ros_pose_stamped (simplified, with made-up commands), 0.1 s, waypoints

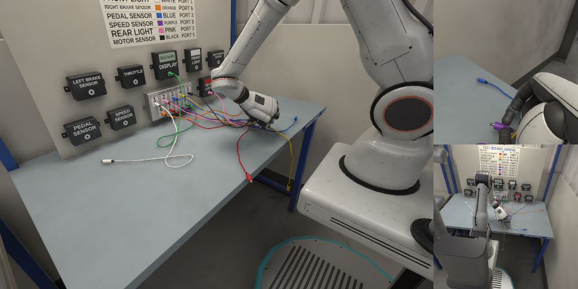R 483 -169 31, 21 -47 -86, -90 -43 1, 0, tips 23 49 155, 26 75 157, 10 64 88, -14 62 78, -31 60 71. Base. Camera 86 584 422, 57 -64 -52, -76 -65 -2
pose: {position: {x: 0.4834, y: -0.1694, z: 0.0313}, orientation: {x: 0.816, y: -0.512, z: 0.223, w: 0.146}}
gripper: {position: 0.0000}
thumb: {thumb_x: 0.0235, thumb_y: 0.0495, thumb_z: 0.1548}
index: {index_x: 0.0263, index_y: 0.0752, index_z: 0.1573}
middle: {middle_x: 0.0096, middle_y: 0.0639, middle_z: 0.0885}
ring: {ring_x: -0.0144, ring_y: 0.0616, ring_z: 0.0785}
little: {little_x: -0.0314, little_y: 0.0599, little_z: 0.0713}
base: {forward: 0.0000, left: 0.0000, turn_left: 0.000}

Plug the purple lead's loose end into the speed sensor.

pose: {position: {x: 0.4859, y: -0.1672, z: 0.0523}, orientation: {x: 0.810, y: -0.523, z: 0.220, w: 0.149}}
thumb: {thumb_x: 0.0253, thumb_y: 0.0598, thumb_z: 0.1499}
index: {index_x: 0.0283, index_y: 0.0642, index_z: 0.1513}
middle: {middle_x: 0.0096, middle_y: 0.0638, middle_z: 0.0889}
ring: {ring_x: -0.0149, ring_y: 0.0613, ring_z: 0.0787}
little: {little_x: -0.0311, little_y: 0.0598, little_z: 0.0714}
base: {forward: 0.0000, left: 0.0001, turn_left: 0.000}
